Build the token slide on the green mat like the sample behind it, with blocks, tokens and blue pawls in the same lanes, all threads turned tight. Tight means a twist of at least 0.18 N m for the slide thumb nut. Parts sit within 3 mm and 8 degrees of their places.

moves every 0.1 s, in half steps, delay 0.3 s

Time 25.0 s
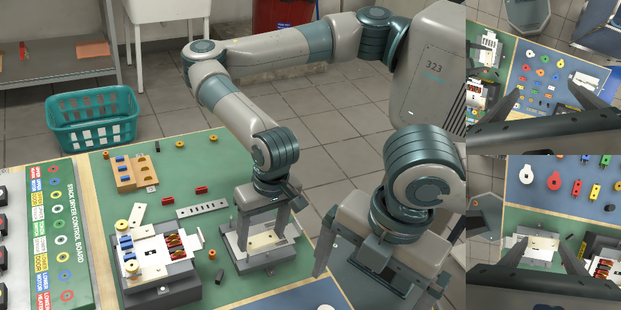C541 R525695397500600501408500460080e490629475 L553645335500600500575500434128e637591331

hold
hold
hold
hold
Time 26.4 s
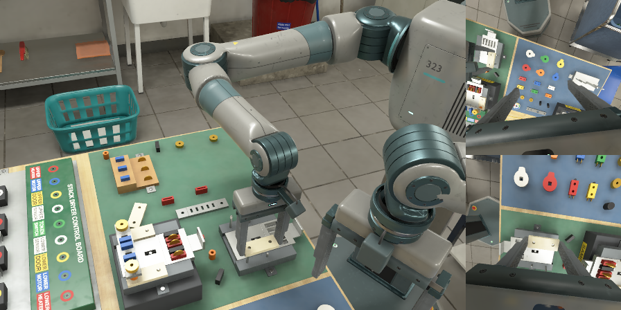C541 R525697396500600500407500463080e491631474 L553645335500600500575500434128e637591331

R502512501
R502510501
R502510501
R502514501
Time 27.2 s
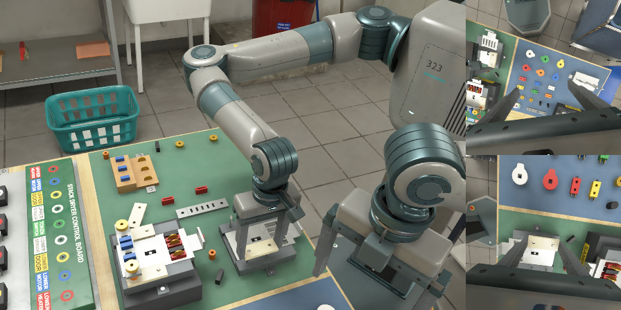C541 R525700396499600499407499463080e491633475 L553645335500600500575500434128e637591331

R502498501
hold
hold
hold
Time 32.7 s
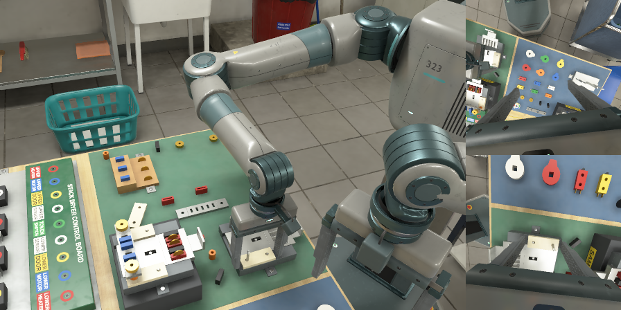C541 R524709397500600500407500463095e492637475 L553645335500600500575500434128e637591331

R481372510500490500500
R449380525500478500500
R410418542501462498500
R381460556501450498500
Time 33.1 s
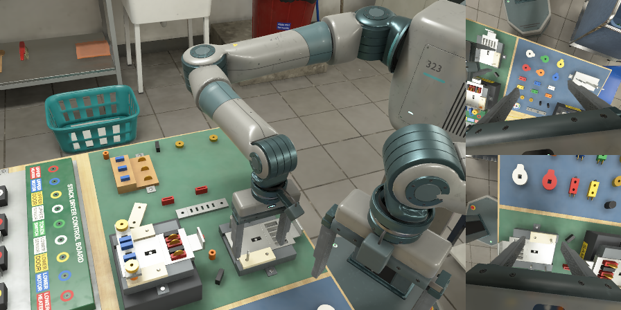C541 R524696397499600500407499463095e491632475 L553645335500600500575500434128e637591331

R365496565500442500500
R359512567500440500500e488498585
R358518566501438503500e491498576
R358518566501438503500
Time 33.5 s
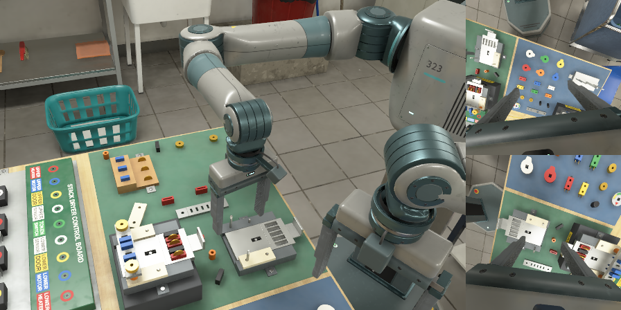C541 R509683403500600500417500444095e488624483 L553645335500600500575500434128e637591331

R360518565501438503500
R360518565500438500500
R364522562500440500500
R371526561499444502500
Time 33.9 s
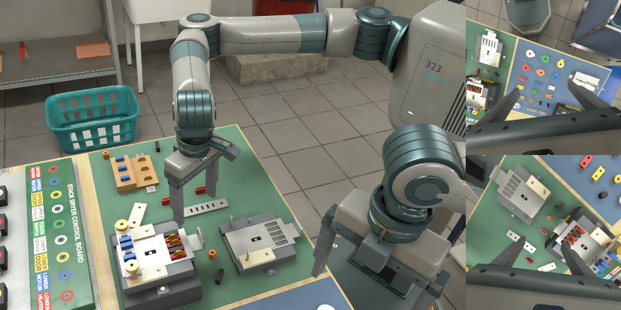C541 R485686414500600500442500419095e486623498 L553645335500600500575500434128e637591331

R389536553499450502500
R408548543501458503500
R434560530501470503500
R458568518501480503500
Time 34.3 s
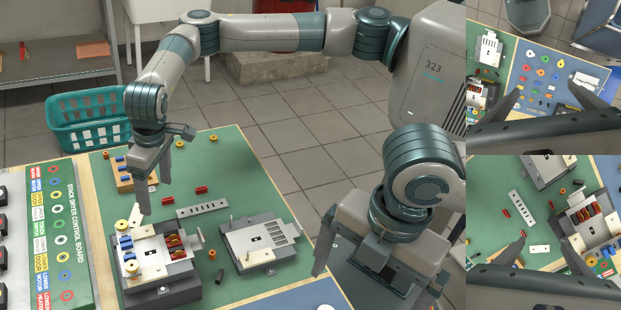C541 R462690424501600500472500404095e486624505 L553645335500600500575500434128e637591331

R479566509
R491558505499494502500
R499544502499498502500
R502528501
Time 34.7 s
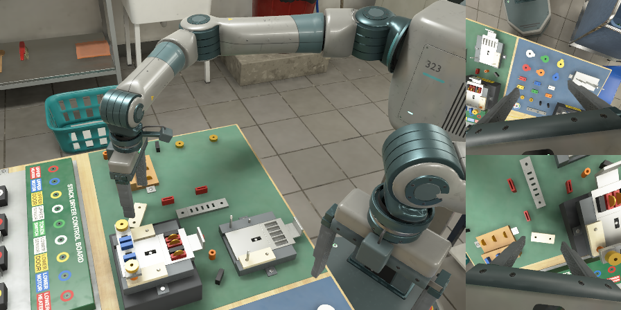C541 R451700429501600500489501401095e486628507 L553645335500600500575500434128e637591331

R504514501
hold
hold
hold
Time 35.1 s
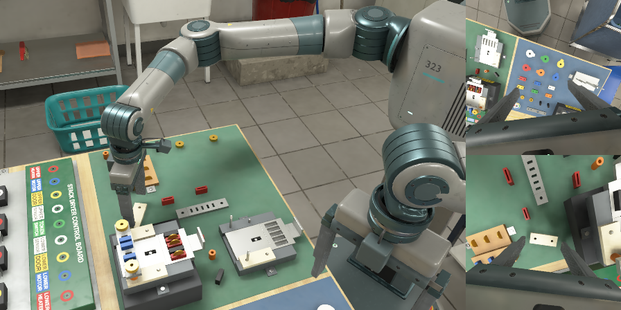C541 R450708429500600500491500400095e487632506 L553645335500600500575500434128e637591331

hold
hold
R504496500
R505496498
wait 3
R502500501
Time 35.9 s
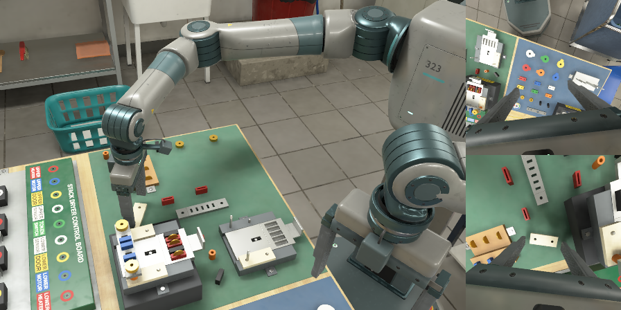C541 R450709429500600500491500400095e487632506 L553645335500600500575500434128e637591331

R503510499
R504522500
R504530500
R504530500
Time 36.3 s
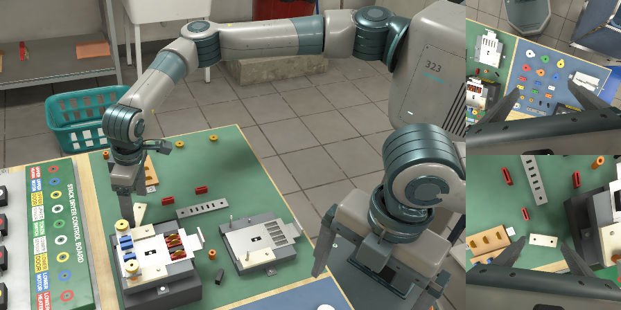C541 R450709429500600500491500400095e487632506 L553645335500600500575500434128e637591331

R503520499
hold
hold
R504498501
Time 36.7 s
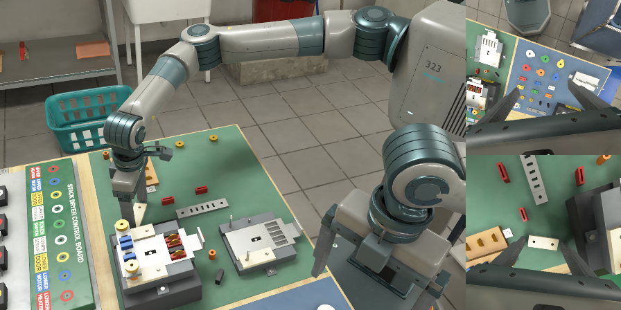C541 R450714429500600500491500400095e487634506 L553645335500600500575500434128e637591331

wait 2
R504498501500500500460
R504498500500500500460
R503496499500500500460
R503496499500500500490
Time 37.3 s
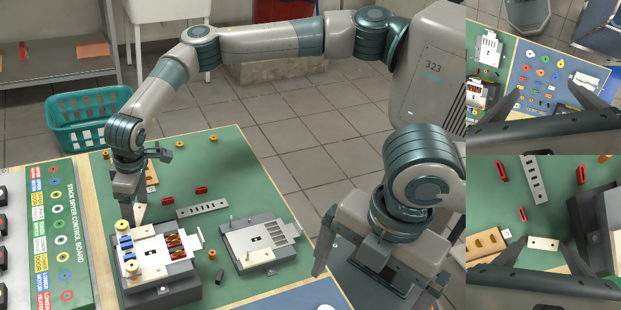C541 R450715429500600500491500400095e487635505 L553645335500600500575500434128e637591331

R504482500500500500490
R504454500500502500490
R525424497499510502500e495464507
R556400494500526500500
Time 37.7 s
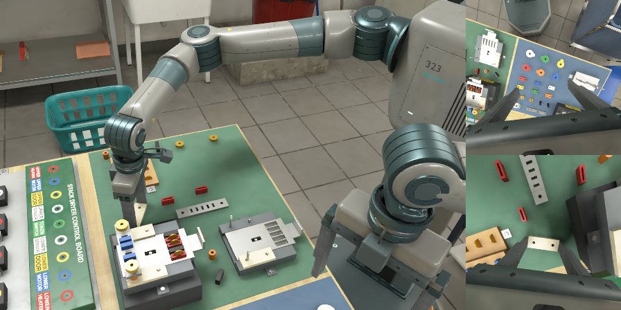C541 R450715429500600500491500400080e487635505 L553645335500600500575500434128e637591331

R599404490500546500500
R633426484500564500500
R656452480501574498500
R668466478501580498500
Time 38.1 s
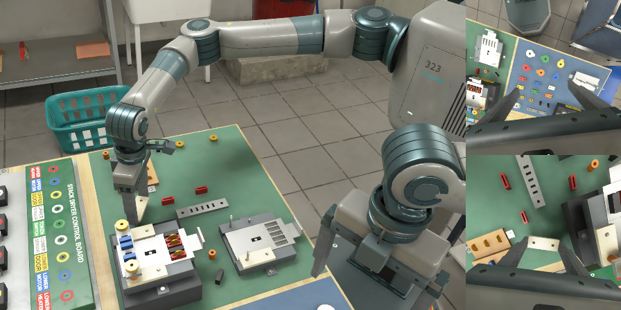C541 R453705428500600500486500401080e486630508 L553645335500600500575500434128e637591331

R672472478501582498500
R672474478499582497500
R663480481499578497500
R649488482499570497500e500504451
